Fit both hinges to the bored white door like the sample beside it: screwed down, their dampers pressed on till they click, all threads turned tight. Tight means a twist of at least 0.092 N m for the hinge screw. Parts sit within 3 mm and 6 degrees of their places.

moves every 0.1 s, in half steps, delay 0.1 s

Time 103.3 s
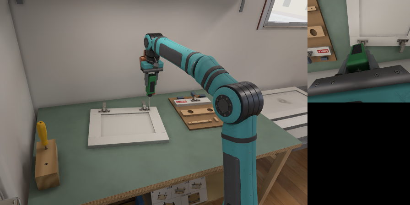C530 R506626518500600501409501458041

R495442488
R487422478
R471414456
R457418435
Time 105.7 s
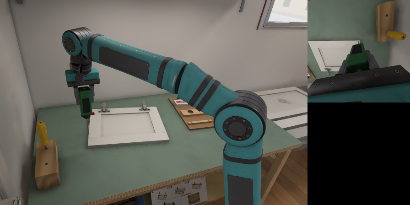C530 R442608431500600502409501458041

R422496387497502501500
R421496389
R426498393
R430502403500502500500
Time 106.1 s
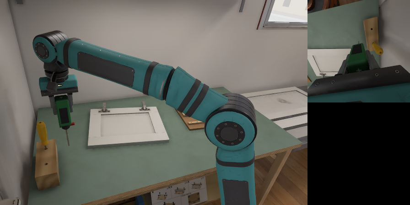C530 R428608412500600501409501459041

R443512417
R453520433
R473516457
hold
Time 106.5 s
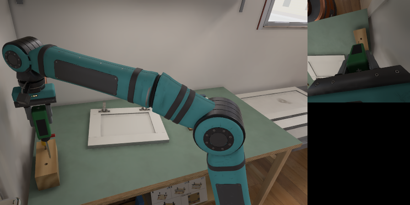C530 R416610394500600501409501460041

hold
hold
hold
R503496499
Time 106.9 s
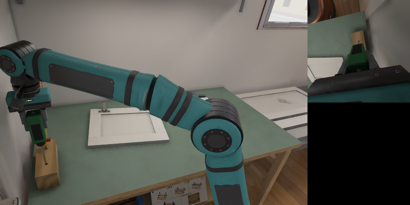C530 R414612392500600501409501460041

hold
R504496500
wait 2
R501498503
R500504504499500502500
R500512504
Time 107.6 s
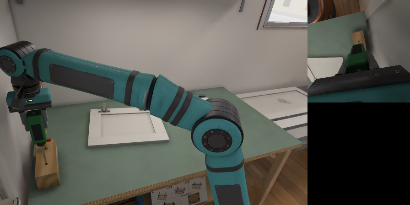C530 R414612392500600501409501460041

R502520501
R503530499
R503544497
R503556499
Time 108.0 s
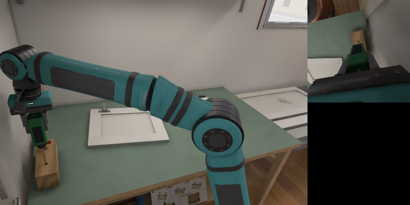C530 R414616393499600501409500460041

R503562499
R503556499
R503546499
R503524499
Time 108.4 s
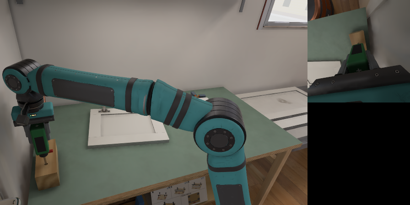C530 R414626393500600501409500460041

R503508499
hold
hold
R503496499
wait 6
